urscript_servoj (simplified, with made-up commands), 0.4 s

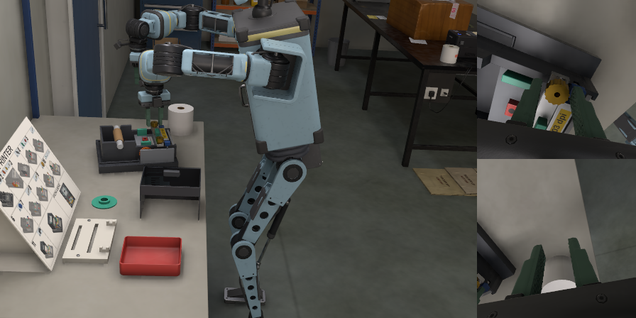R joints 105 41 -91 94 90 -89 56, 506 -219 202, 0 0 -100, -5 -100 0, 30. L joints 111 10 -114 95 95 -67 14, 423 4 111, -1 0 -100, -93 -37 0, 36. Torso joints 490. Base. Camera 269 2025 959, -8 -90 -44, -100 5 7
right: servoj([1.8292, 0.7096, -1.5948, 1.6402, 1.5779, -1.5588, 0.9834])
right: rq_move(186)
left: servoj([1.9298, 0.1677, -1.9883, 1.6530, 1.6625, -1.1714, 0.2484])
left: rq_move(172)
set_torso([0.490])
set_base([0.000, 0.000, 0.0000])

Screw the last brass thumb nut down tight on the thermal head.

right: servoj([1.8281, 0.7095, -1.5953, 1.6404, 1.5778, -1.5584, 0.9833])
left: servoj([1.9283, 0.1680, -1.9883, 1.6547, 1.6597, -1.1700, 0.2706])
left: rq_move(255)
set_base([0.000, 0.000, 0.0002])
